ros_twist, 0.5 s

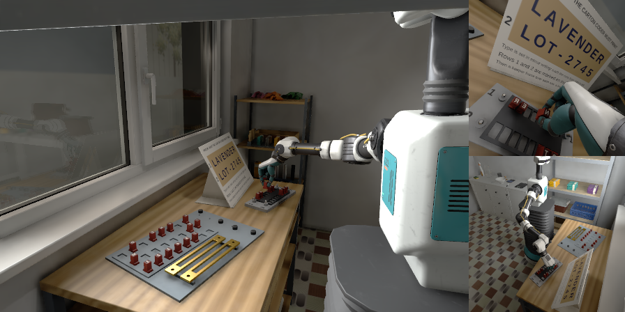R 408 -729 80, 0 0 -100, 92 -39 0, 5, tips 15 30 124, 16 57 126, 7 43 70, -10 41 62, -22 40 56. Base. Camera 254 582 544, 22 -94 -25, -97 -23 2

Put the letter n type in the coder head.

twist: {linear: {x: 0.004, y: -0.001, z: -0.058}, angular: {x: -0.01, y: -0.02, z: 0.00}}
gripper: {position: 0.000}
thumb: {thumb_x: 0.000, thumb_y: 0.000, thumb_z: 0.000}
index: {index_x: 0.000, index_y: 0.000, index_z: 0.000}
middle: {middle_x: 0.000, middle_y: 0.000, middle_z: 0.000}
ring: {ring_x: 0.000, ring_y: 0.000, ring_z: 0.000}
little: {little_x: 0.000, little_y: 0.000, little_z: 0.000}
cmd_vel: {linear: {x: 0.000, y: 0.000}, angular: {z: 0.000}}
